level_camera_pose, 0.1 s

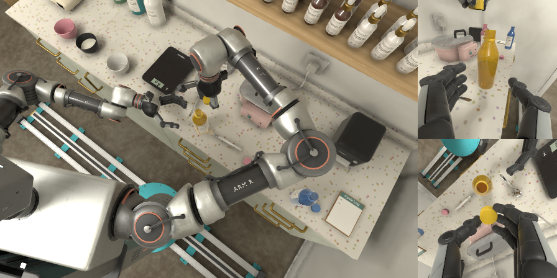R -13 716 371, 0 100 1, -36 -1 93, 23, tips 0 -19 144, 23 19 146, 0 22 147, -23 16 145. L -137 844 368, 95 18 -27, -28 0 -96, 78, tips 0 49 145, 23 -47 147, 0 -47 147, -23 -47 147. Base. Camera 938, -2 95 30, 100 2 0
R497679343500600501464499593023t500500500i500500500m500500500r500500500 L466711342595518473472500404078t500500500i500500500m500500500r500500500 B500500500

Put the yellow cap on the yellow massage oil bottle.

R491680338500600500453500588009t500505498i500497499m500493498
